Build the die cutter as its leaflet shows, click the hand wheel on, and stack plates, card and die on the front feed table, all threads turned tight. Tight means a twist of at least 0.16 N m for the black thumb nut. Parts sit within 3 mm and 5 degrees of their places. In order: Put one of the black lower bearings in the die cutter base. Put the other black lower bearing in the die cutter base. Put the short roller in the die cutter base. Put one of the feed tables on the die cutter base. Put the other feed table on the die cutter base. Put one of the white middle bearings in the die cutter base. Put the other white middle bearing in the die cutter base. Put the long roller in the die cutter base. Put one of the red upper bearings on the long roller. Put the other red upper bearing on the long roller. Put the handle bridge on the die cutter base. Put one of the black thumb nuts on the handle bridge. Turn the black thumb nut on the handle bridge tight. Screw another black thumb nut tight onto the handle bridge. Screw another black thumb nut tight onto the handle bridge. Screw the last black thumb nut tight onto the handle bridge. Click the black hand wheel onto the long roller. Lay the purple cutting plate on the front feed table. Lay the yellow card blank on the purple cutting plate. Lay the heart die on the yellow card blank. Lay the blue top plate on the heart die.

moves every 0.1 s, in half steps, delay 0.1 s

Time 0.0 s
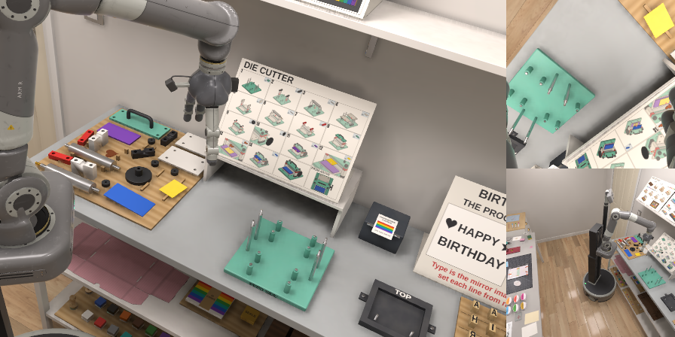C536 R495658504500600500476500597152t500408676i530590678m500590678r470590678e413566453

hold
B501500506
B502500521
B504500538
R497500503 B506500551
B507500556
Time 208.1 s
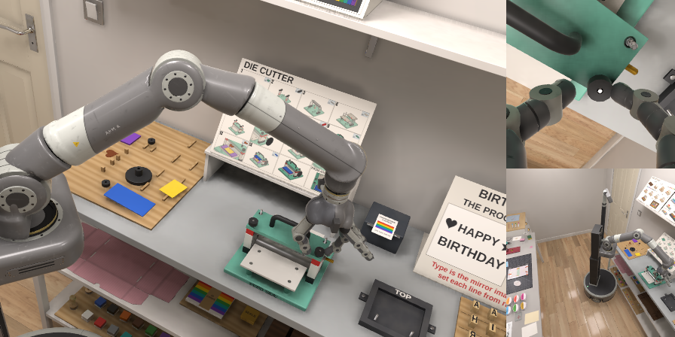C536 R572709463501600500600499505034t500473676i530622660m500530679r470625657e479604467

R516500483m500492498
R552500497
R544502511m500498500
R509504520m500502501
R490498529
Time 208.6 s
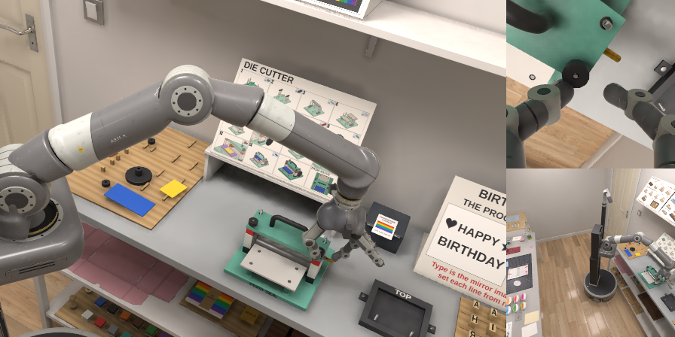C536 R578709462500600500600500505029t500471676i530622660m500523678r470625657e483611466

R493500537
R505500538t500503500
R511500532t500505499
R485500519t500507499
R449500502t500507499
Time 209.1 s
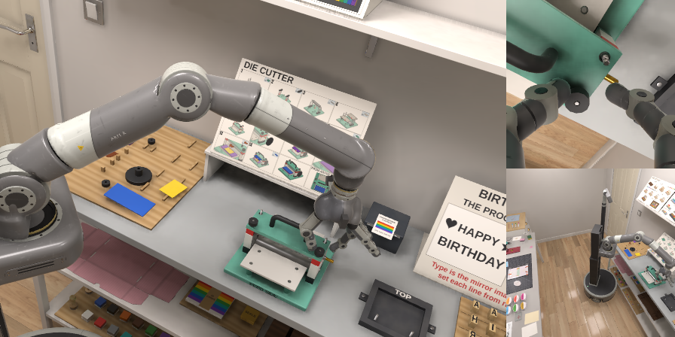C536 R576709470500600500600500505031t500471676i530622660m500525678r470625657e482610470

R456496489t500505499
R491496480t500501500
R510502471t500499500
R507500463t500498500m500495498
R493498466m500494498
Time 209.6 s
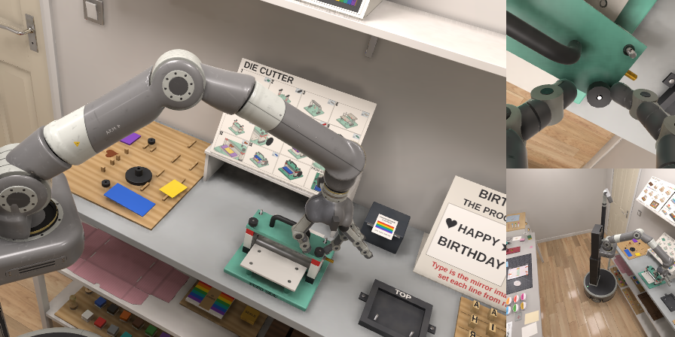C536 R572709465501600501600499506033t500474676i530622660m500530679r470625657e479605468

R489500471
R518502484m500492498
R552500497m500492498
R544502511m500498500
R508502521m500502501
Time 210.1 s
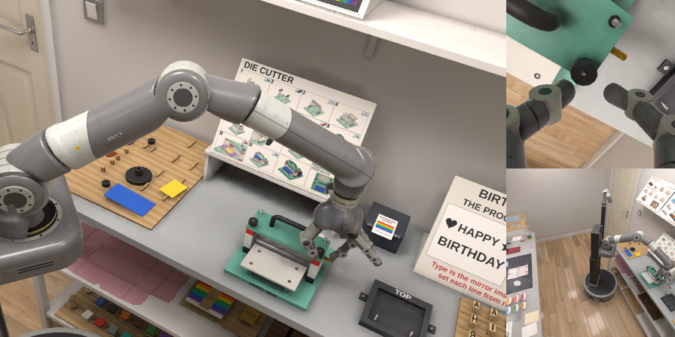C536 R578709461500600500600500505028t500471676i530622660m500523677r470625657e484611465

R490498529m500503501
R491500538
R491502538
R482502527500498500500t500504499
R486500503500476500500t500505499e490488505
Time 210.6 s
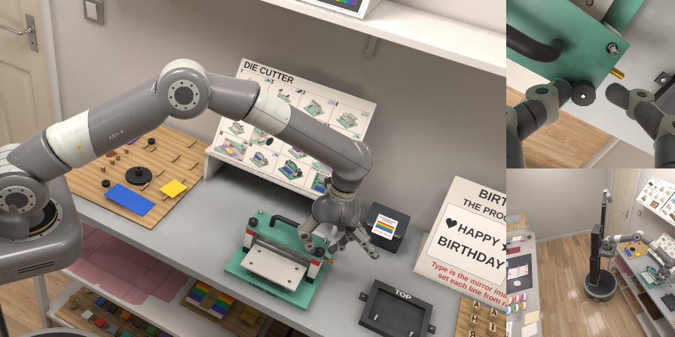C536 R575709469500600500600500506031t500471676i530622660m500525678r470625657e481608469

R495502479500448500500i500503497m500498500
R501502479500456500500t500505500m500495500
hold
Rt500504500m500495500
Rt500505500m500495500
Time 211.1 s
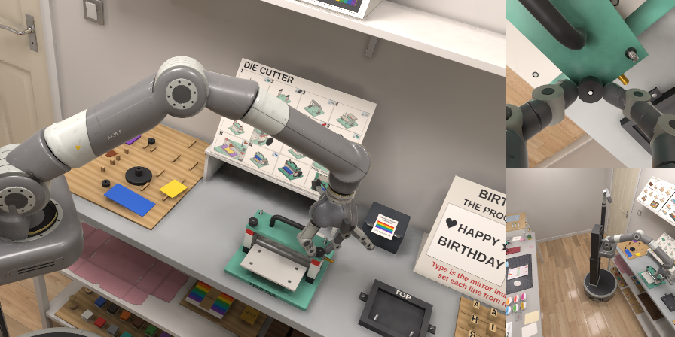C536 R575709466500600500594500533022t500476676i530621660m500521678r470625657e481607467

Rt500507498i500502498m500488496r500498502
Rt500517493i500499501m500474488r500495504
Rt500525488i500496504m500461479r500493506
Rt500525488i500493505m500461479r500493506
Rt500526488i500492506m500461479r500492506
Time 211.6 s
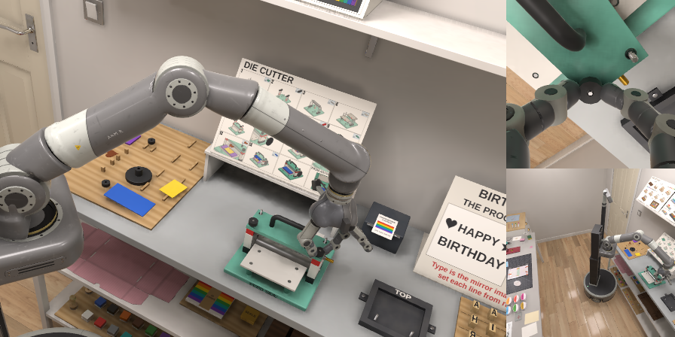C536 R575710466500600500595500532017t500479675i530616664m500519677r470619662e481607467

Ri500492506r500492506
Ri500492505r500492506
Ri500494504r500492505
hold
Ri500495502r500497502
